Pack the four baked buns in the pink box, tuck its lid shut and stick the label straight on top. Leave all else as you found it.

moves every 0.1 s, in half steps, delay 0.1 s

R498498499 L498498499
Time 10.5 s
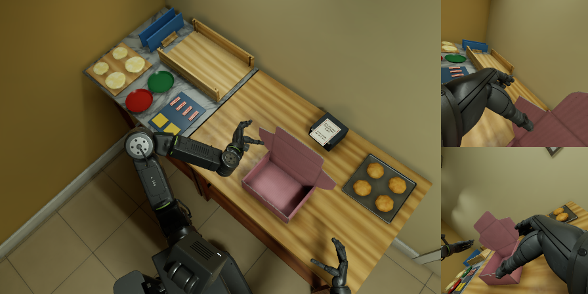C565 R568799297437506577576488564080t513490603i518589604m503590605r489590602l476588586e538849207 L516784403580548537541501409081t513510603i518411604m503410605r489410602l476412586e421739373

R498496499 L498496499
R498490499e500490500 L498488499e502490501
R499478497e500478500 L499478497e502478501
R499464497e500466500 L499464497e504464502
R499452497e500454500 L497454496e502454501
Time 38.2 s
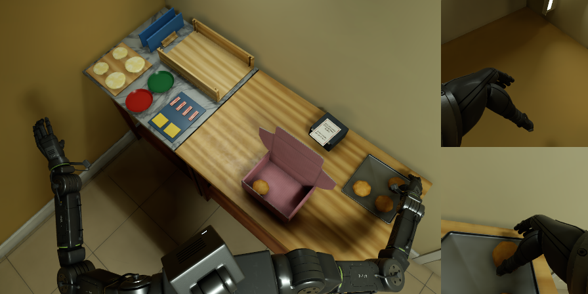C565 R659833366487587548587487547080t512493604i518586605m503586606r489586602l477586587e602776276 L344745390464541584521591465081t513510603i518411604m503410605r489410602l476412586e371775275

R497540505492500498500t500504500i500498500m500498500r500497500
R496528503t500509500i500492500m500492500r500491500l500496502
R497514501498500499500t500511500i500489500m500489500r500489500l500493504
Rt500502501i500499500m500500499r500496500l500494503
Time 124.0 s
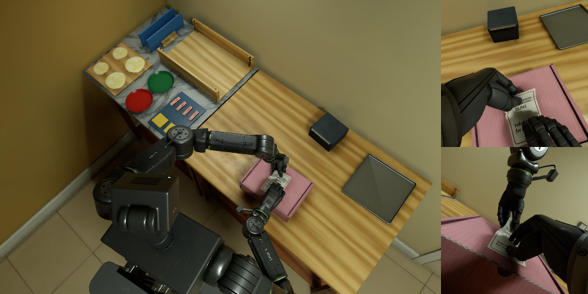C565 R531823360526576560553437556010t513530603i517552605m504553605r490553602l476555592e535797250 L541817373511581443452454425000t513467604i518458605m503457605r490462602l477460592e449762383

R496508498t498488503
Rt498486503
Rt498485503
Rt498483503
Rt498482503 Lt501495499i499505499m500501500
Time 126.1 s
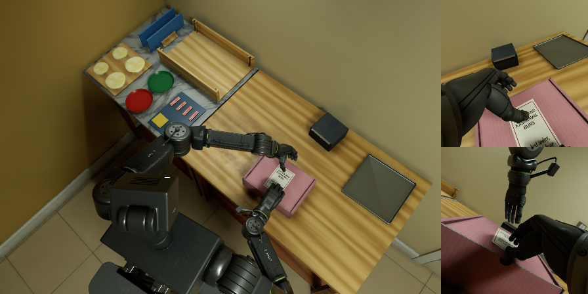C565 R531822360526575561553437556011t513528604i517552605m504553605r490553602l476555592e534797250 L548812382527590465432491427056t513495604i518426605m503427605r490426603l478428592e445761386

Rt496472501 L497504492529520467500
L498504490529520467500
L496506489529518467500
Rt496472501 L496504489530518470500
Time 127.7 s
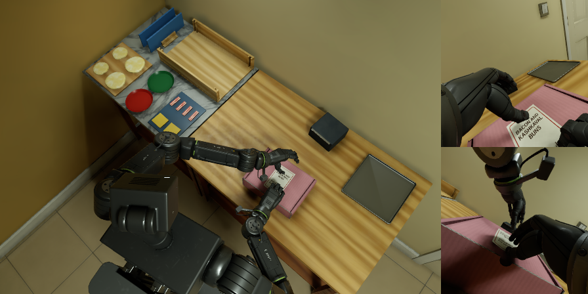C565 R531822360526575561553436556011t513528605i517552605m504553605r490553602l476555592e534797250 L549814380551585486424538448055t513495604i518426605m503427605r490426603l478428592e435774385

Rt495470500
Rt495469500 L500500500
R498514499498502499500t496470500
Rt496472500
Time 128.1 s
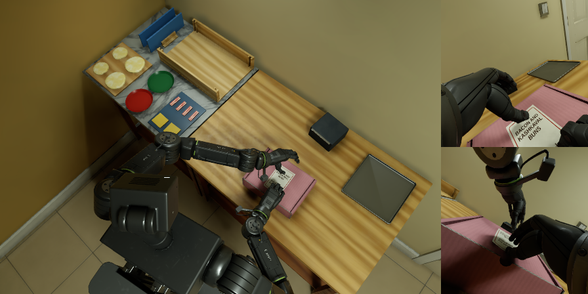C565 R531822360526575561553436556011t513528604i517552605m504553605r490553602l476555592e534797250 L549814380551585486423538448055t513495604i518426605m503427605r490426603l478428592e435773385

R497510496t496473500 L499502502
R493496492499500497500t496474501 L506508510
R485482481501500494500 L514518518e516494494
R466482461504500482500 L515524520
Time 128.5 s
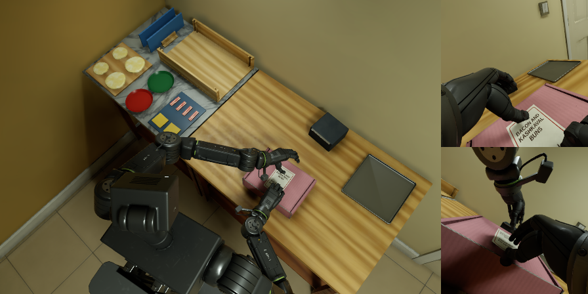C565 R530822360527575560553436556015t512524604i517552605m504553605r490553602l476555592e534798250 L550815381551585486423538448055t513495604i518426605m503427605r490426603l478428592e435774385

R449494444508502470500 L512526517
R438516435509502462500t498487500e463504462 L505524509
R440536435510502461500t501505500 L500522504
R457562455508502470500t503518500 L497516501
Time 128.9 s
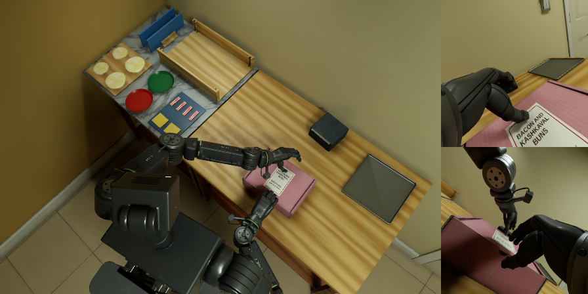C565 R523822350541566563541425552034t509506605i517552605m504553605r490553602l476555592e529798243 L552819383551585486423538448055t513495604i518426605m503427605r490426603l478428592e438774383

R480580481t503519499
R502570505t502513499 Lt499501500
R514548518
R515524516 Lt498503500
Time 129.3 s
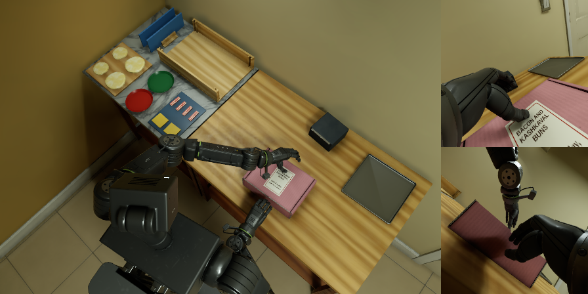C565 R521833349546561564535421550015t512525605i517552605m504553605r490553602l476555592e525800245 L551820383551585486423537448054t515493604i518426605m503427605r490426603l478428592e438774383

L501506498t497503500
hold
Lt496503500
hold
Lt496504500
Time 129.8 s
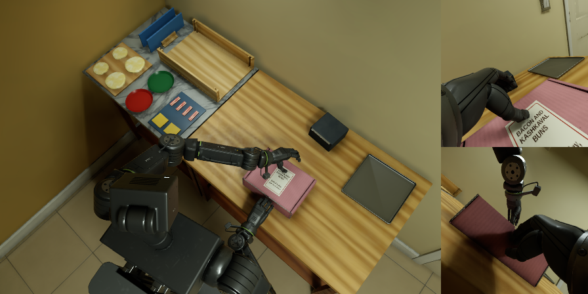C565 R522834350546562564535421550014t513525605i517552605m504552605r490553602l476555592e525800246 L551820383551585486423537448054t514494605i518426605m503427605r490426603l478427592e438774383

hold
Lt495504500
hold
R502500501 Lt495505500
hold
Rm499501501 Lt495505499
hold
Lt494506499
hold
L495508493t494506499
L484508483
Rm500502500 L476508473t494507499
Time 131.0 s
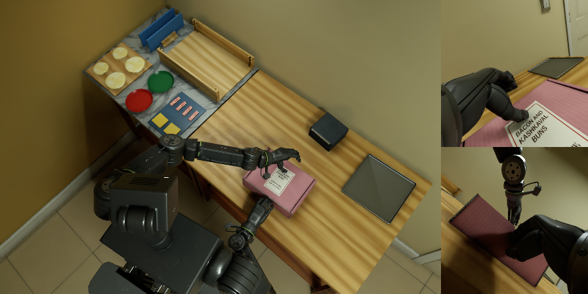C565 R522834350546562564535421550013t513526605i517552605m503552605r490553602l476555592e525800246 L551820383551585486423537448053t512493604i518426605m503427605r490426603l477426592e439774383

Rm500503500 L470506465
L466506464t497512499
L466506461t498513499
L466508461t499514499
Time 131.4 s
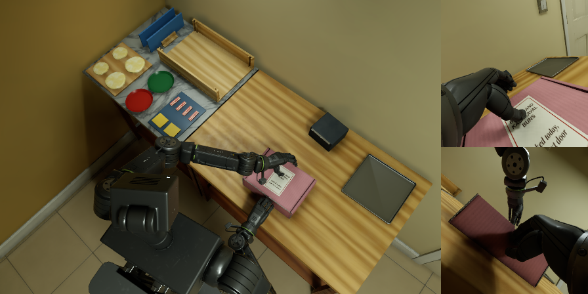C565 R523834350546562564535421550013t513526605i517552605m503551604r490553602l476555592e525800246 L547820378551585486423538448051t509491604i518426605m503427605r490426603l477426592e434777382

Rm500504502 L466508461t500514499
L467508462t500514499
L466508461t500514499
L467508462t500514499
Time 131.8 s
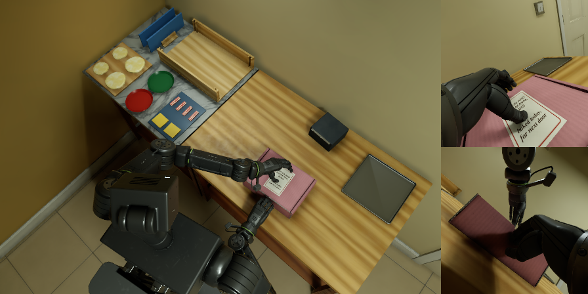C565 R523834350546562564535421550014t513526605i517552605m503552605r490553602l476555592e525800246 L542820372551585486423538448054t511493604i518426605m503427605r490426603l477426592e429781382

L467508462t500513499
Rm500504501 L473508469
L482508478t499511498
hold
